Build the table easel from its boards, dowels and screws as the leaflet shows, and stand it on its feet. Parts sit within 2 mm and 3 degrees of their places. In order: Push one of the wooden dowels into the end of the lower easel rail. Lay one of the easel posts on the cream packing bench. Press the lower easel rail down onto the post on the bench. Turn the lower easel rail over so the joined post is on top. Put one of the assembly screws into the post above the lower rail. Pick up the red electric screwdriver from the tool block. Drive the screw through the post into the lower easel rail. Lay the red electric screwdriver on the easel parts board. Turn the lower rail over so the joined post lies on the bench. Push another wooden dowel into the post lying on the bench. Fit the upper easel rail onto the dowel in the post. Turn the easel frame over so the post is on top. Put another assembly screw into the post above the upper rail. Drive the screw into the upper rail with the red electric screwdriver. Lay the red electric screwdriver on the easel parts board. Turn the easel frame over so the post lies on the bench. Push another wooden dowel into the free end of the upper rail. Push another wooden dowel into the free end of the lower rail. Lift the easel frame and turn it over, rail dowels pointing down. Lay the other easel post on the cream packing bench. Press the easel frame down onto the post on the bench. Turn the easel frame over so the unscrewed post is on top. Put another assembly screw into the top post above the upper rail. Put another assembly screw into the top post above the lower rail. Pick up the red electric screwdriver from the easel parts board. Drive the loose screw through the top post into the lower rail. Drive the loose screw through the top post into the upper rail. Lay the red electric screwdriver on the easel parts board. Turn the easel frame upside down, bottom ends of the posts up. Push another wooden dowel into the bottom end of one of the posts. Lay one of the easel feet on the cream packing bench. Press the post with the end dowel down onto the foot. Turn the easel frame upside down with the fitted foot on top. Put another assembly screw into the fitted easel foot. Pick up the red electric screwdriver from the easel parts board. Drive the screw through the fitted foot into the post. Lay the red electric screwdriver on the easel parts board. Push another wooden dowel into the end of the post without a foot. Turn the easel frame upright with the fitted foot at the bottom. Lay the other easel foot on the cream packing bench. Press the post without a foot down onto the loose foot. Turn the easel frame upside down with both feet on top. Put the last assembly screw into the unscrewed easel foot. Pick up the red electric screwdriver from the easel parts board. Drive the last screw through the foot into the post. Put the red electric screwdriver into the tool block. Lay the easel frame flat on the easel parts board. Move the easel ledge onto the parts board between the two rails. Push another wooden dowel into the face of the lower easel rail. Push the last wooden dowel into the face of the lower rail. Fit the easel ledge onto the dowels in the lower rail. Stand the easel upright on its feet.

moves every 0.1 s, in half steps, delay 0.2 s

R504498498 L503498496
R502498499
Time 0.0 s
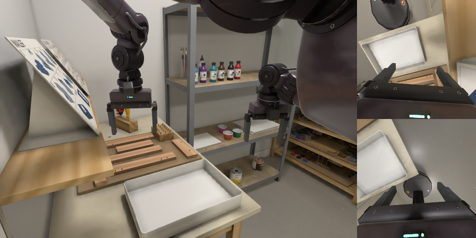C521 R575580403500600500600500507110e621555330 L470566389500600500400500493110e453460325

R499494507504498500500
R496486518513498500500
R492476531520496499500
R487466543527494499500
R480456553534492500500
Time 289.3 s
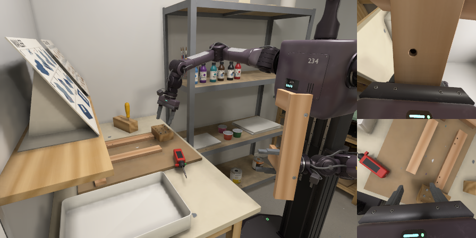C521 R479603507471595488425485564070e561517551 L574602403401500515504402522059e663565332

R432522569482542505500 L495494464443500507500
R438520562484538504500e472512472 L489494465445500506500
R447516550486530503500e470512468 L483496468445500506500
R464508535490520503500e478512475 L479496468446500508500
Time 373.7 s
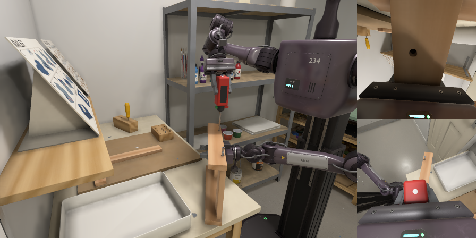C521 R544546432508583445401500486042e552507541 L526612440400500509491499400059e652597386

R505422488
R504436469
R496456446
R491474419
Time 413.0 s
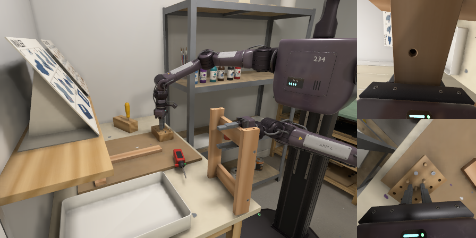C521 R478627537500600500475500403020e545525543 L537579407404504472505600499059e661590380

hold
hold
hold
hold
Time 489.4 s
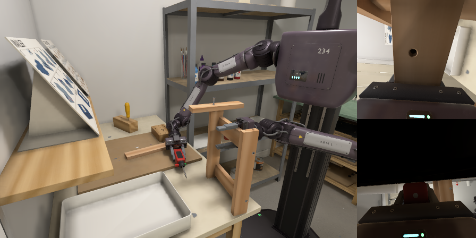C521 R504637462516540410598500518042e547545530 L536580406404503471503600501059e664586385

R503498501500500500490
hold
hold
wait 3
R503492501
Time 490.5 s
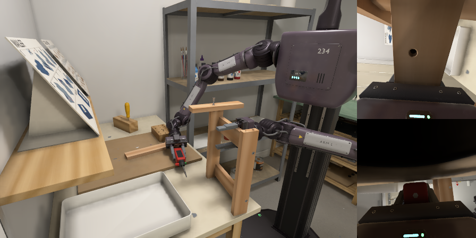C521 R504633462516541410598500518042e546541532 L536580406404503471503600501059e664586385

R504420500502504490500
R505410497503508480500
R508402494504514469500
R510396493505518461500
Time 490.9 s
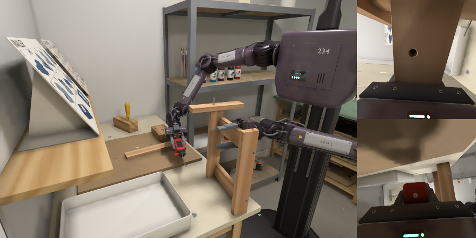C521 R505617462516541410599492513042e547526541 L536580406404503471503600501059e664586385

R511392492505518457500
R511390492505518454500
R511390492507520453500
R509390491507520453500
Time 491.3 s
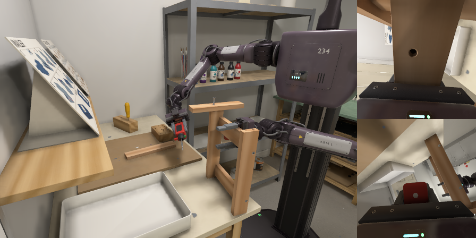C521 R507594460516541410592461498042e557518553 L536580406404503471503600500059e664586385

R509392491505520454500
R509392491505520454500
R510390493507520453500
R510390493507520453500
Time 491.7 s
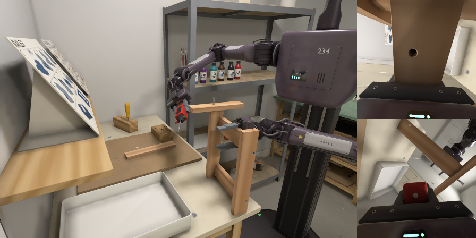C521 R509571458516541410571432482042e565516559 L536580406404503471503600501059e664586385

R509392491508522455500
R509394491511522456500
R510394493513522455500
R511394492517522455500
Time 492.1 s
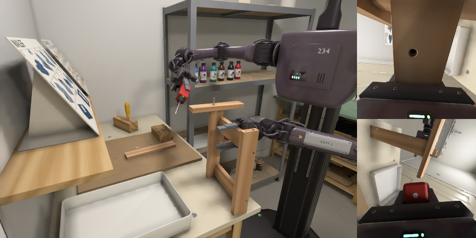C521 R511548457515543411540415466042e568516561 L536580406404503471503600501059e664586385

R511394492520524456500
R510394493522524457500
R510402493522522459500
R510430493515516472500
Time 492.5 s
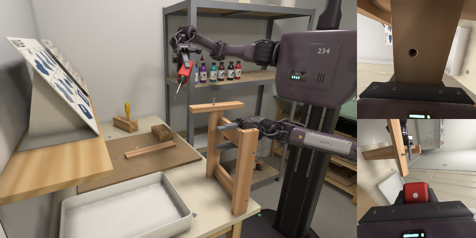C521 R513525456515552416502415448042e562514557 L536580406404503471503600501059e664586385

R508462494510508484500
R505476497506506490500
R505480497504506491500
R507478496504506491500e489488488
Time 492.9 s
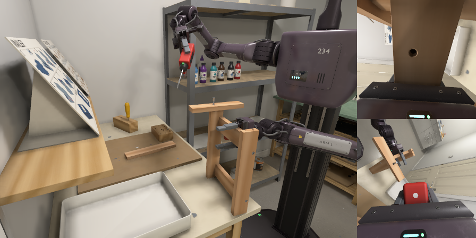C521 R514515455516557420484421440042e555511551 L536580406404503471503600501059e664586385

R507478496507504492500e488480486
R508480494507504492500e491476487
R508478494504506491500e498474492
R511476494508508489500e497466490
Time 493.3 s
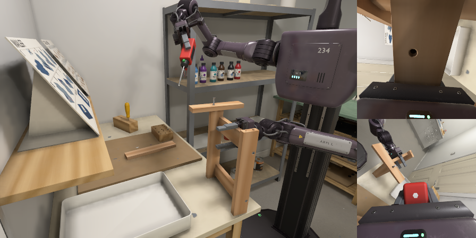C521 R515511454517560422476426438042e553507549 L536580406404503471503600501059e664585385

R518470491515512485500e499444485
R524468485521514480500e501430481
R531466481527518479500e505420475
R540476472535522477500e508410464
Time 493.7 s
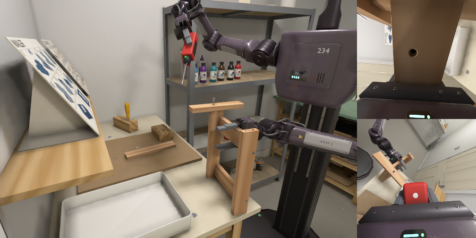C521 R518506452519566428462437432042e553496546 L536580406404503471503600501059e664585385

R551486464542526476500e511402451
R557494459544526477500e513402439
R557502459544524477500e516406428
R555506462541522479500e519418424
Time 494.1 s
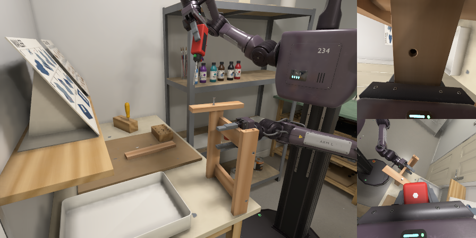C521 R528503444520583447440468427042e556476536 L536580406404503471503600501059e664585385

R549510468534518482500e517436430
R535516477525514487500e509460448
R522516486516508492500e505478466
R512514496507504496500e502490486
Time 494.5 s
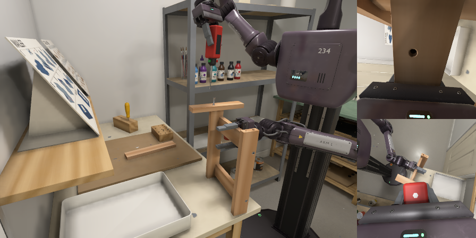C521 R538506437526591468427496431042e560462523 L536580406404503471503600501059e664586385

R505508502e502498499
hold
R503498501
hold
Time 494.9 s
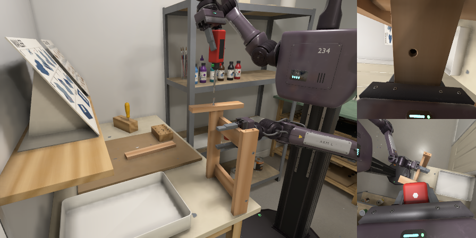C521 R539508437527592470426500433042e560461522 L536580406404503471503600501059e664585385

hold
R503500501
R504502500
R505506502
R505510502502500499500
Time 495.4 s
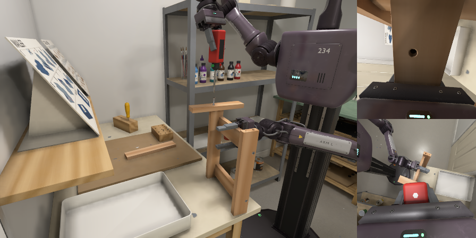C521 R539509437527592470426500433042e560461522 L536580406404503471503600501059e664585385

R504510500
R504510500
R504508500501500502500
hold
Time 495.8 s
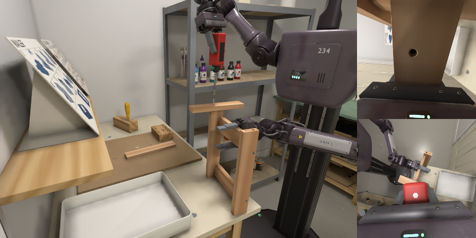C521 R539511436527592471426500433042e558463523 L536580406404503471503600501059e664586385

hold
R503498501
hold
R503498501
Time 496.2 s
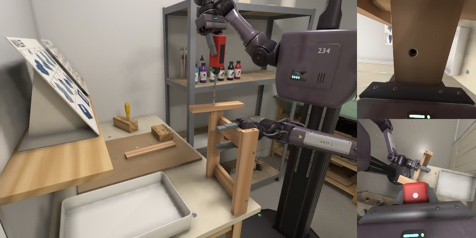C521 R540512437526592472426500432042e558463523 L536580406404503471503600501059e664586385

hold
hold
hold
R505498502
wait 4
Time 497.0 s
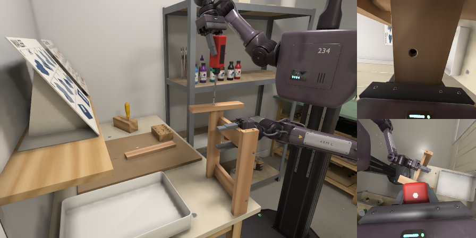C521 R540512437526592472426500432042e558463523 L536580406404503471503600501059e664585385

R502498499
hold
R502500499
R502502499
R503504501
R503506501
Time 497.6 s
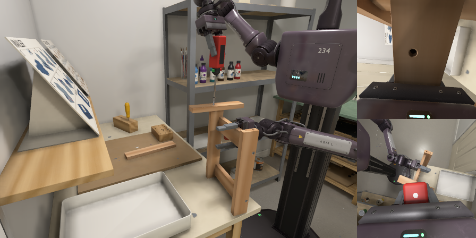C521 R540513436526592472426500432042e558463523 L536580406404503471503600501059e664586385

R503508501
R503512501
R502512499
R503512501
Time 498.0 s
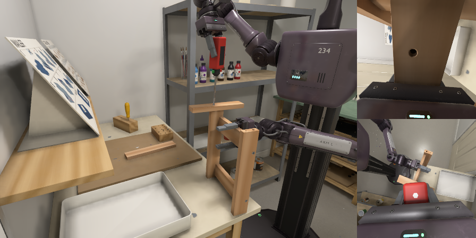C521 R540514436526592471426500432042e557464523 L536580406404503471503600501059e664585385

hold
R501514502
hold
hold
